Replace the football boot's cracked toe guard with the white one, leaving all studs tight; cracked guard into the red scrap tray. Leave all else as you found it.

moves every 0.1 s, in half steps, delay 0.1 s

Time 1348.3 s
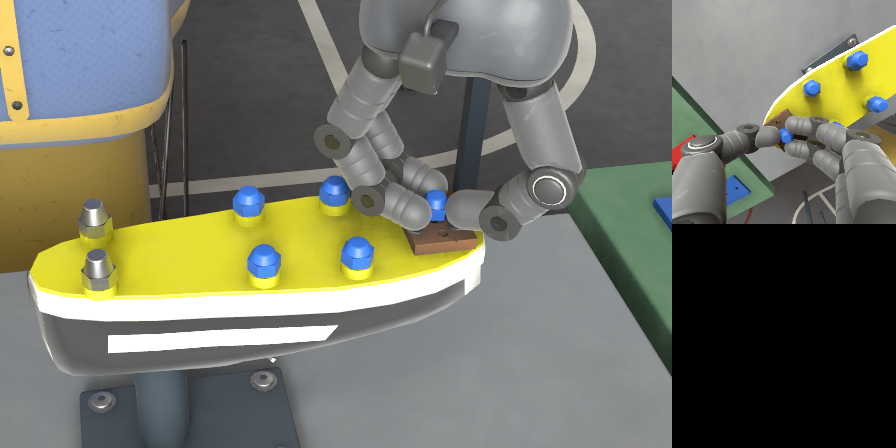C538 R521597381500600500410500543005t500484658i515511660m485512661e417464397

Rt500495500i500505500m500505500
Rt500496500i500510500m500509500
Rt500498500i500507500m500509500
Ri500504500
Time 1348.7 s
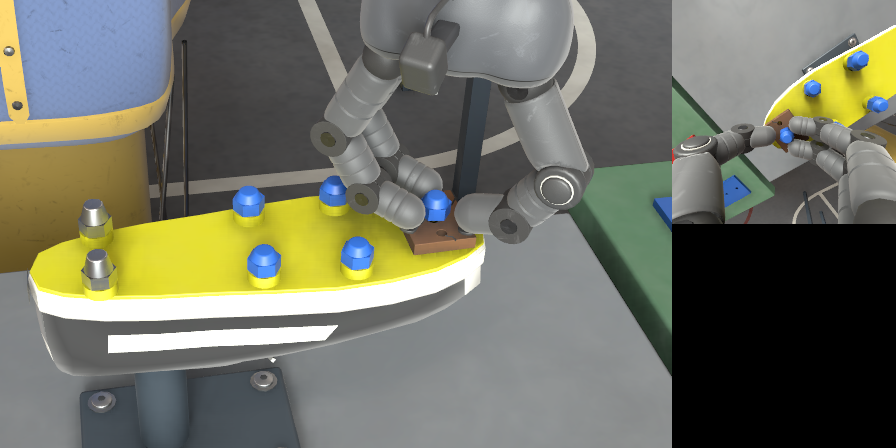C538 R521597380500600500410500543018t500478658i515518660m485519660e417464397

Rm500504500
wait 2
Rm500498500
R498496503498502499500t500505500i500496500m500496500
Ri500495500m500495500
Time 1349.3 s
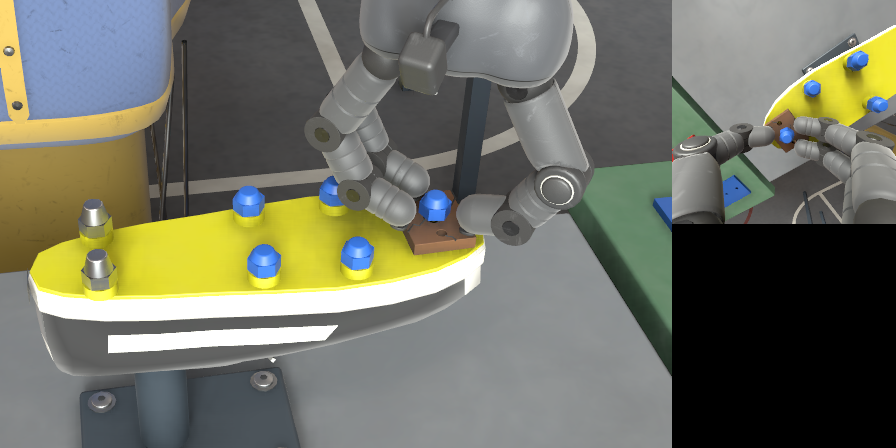C538 R521597380500600500410500543022t500478658i515520660m485523660e417463397

R500496503500502500500i500495500m500495500
R500498503t500503500i500495500m500495500
Ri500495500m500495500
Rt500503500i500495500m500495500
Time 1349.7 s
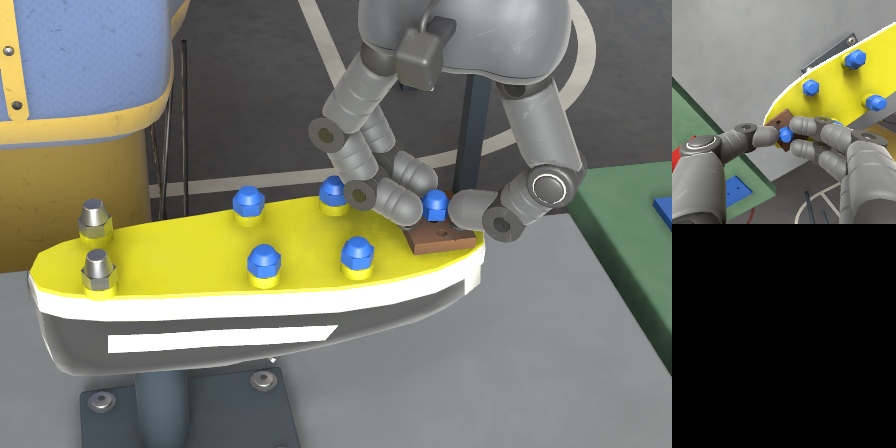C538 R520597381500600500410500544012t500482658i515515660m485518660e417463397

Rt500498500i500495500m500495500
Ri500495500m500495500
Ri500500499m500495500
R502498501500498500500i500501499m500495500
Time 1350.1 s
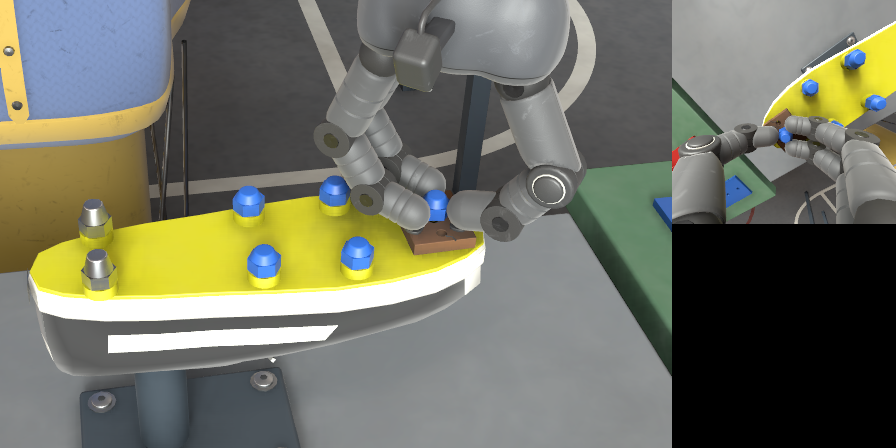C538 R520597381500600500410500544007t500481659i515510661m485511661e417463397

R502498501t500502499i500498499m500499499
R502498501500498500500t500503499
R502498501500498500500t500501500i500500499m500502499
Rt500497500i500506499m500506499
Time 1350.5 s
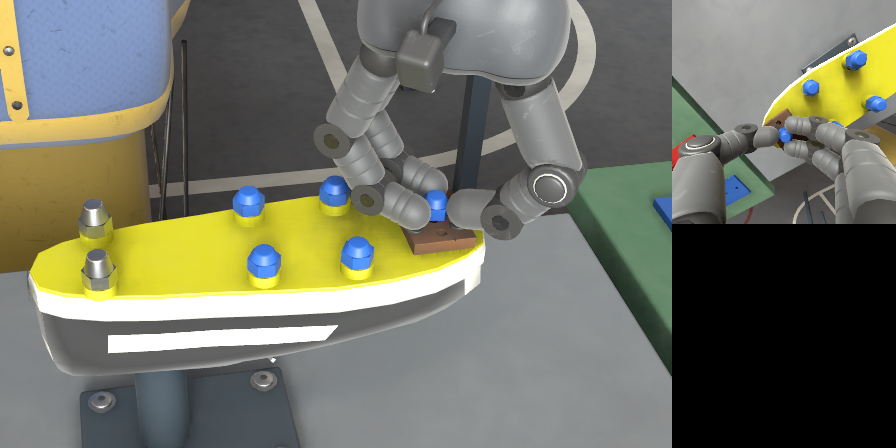C538 R520597381500600500410500543005t500483658i515510660m485511660e417463397

Rt500495501i500510500m500509500
R499498502i500509500m500508500
hold
Rt500499500m500502500
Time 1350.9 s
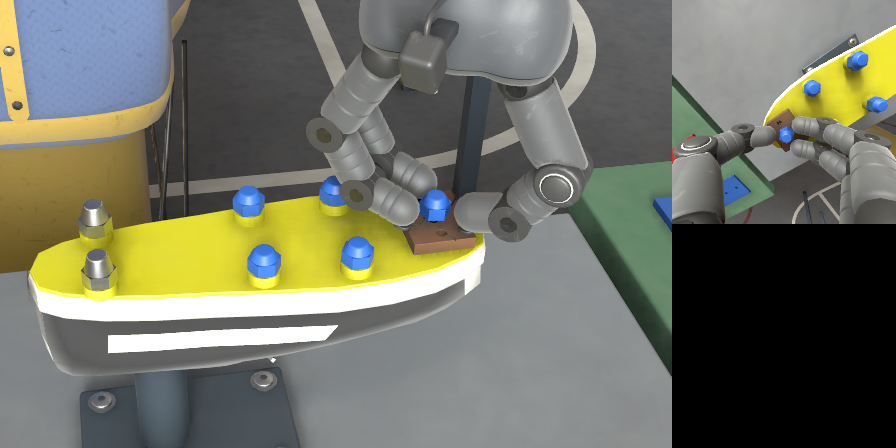C538 R521597381500600500410500543019t500479659i515519660m485520660e417463397

hold
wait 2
R500498503500502500500
R500498503500504500500t500505500i500496500m500496500
Rt500506500i500495500m500495500
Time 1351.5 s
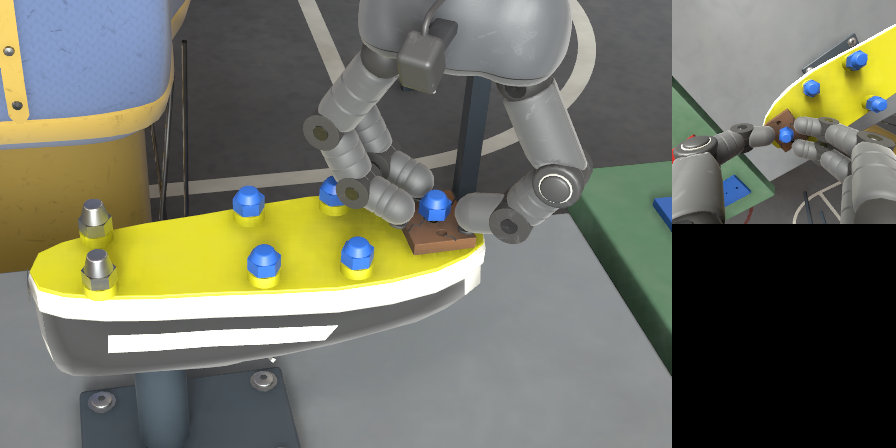C538 R521597381500600500410500544019t500479659i515520660m485520660e417464396

Ri500495500m500495500
Rt500504500i500495500m500495500
Rt500503500i500495500m500495500
Rt500498500i500495500m500495500
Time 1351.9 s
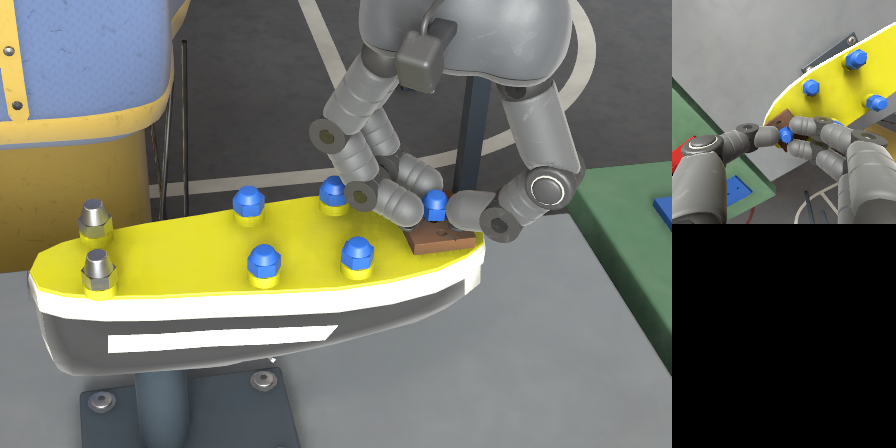C538 R521597381500600500410500544008t500484659i515515660m485515660e417464396

Ri500495500m500495500
Ri500500499m500494500
Rt500501499i500500499m500499499
R502498501500498500500t500504499i500499499m500499498
Rt500505498i500497499m500498498
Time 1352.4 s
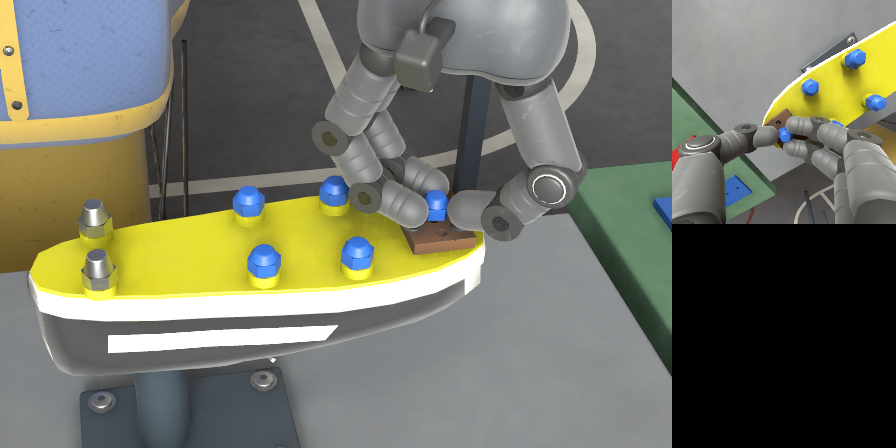C538 R520597381500600500410500544007t500482659i515512660m485510661e417464396

R500498503500498500500m500497498
Rt500501499i500500499m500500499
Rt500496500i500505500m500505499
Rt500494501i500509501m500509500
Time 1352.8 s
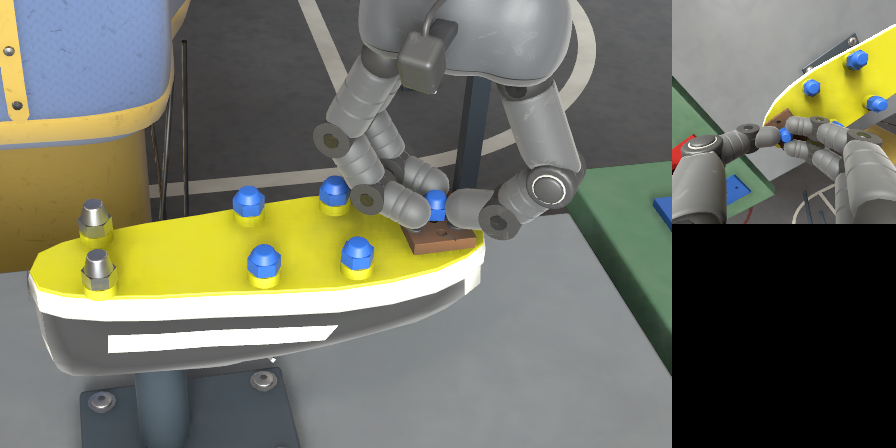C538 R521597381500600500410500543004t500484658i515511659m485511660e417464396

Rt500494501i500509501m500509501
hold
Ri500502500m500502500
hold
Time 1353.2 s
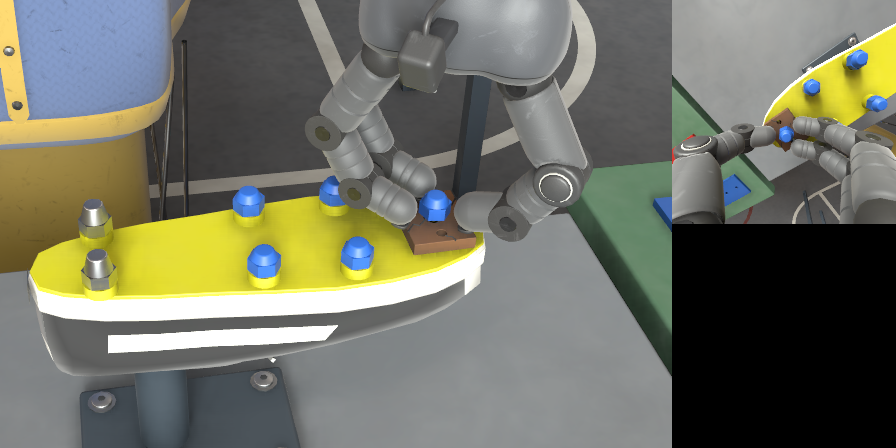C538 R521597381500600500410500543020t500478659i515520660m485520660e417464396

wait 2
R500498500
R500498500498502499500t500506500i500496500m500496500
Ri500495500m500495500
R499498502500502500500t500506500i500495500m500495500
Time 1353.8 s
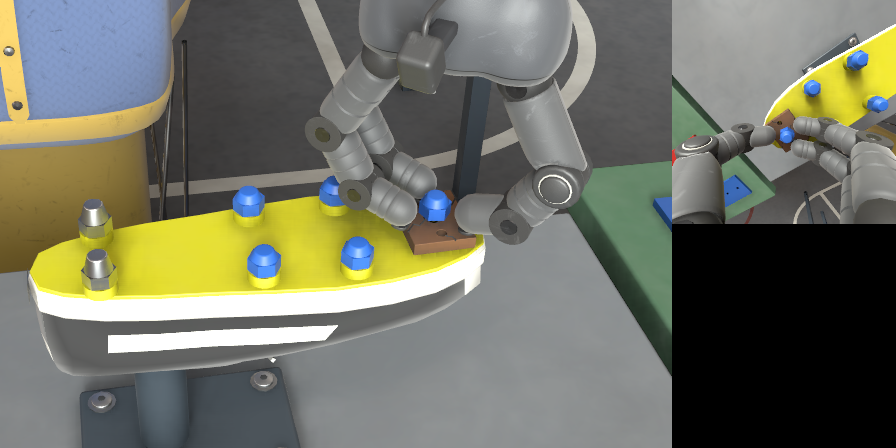C538 R521597380500600499410500544016t500480659i515519660m485519660e417464396

Rt500504500i500495500m500495500
Rt500503500i500495500m500495500
Rt500498500i500495500m500495500
Ri500495500m500494500
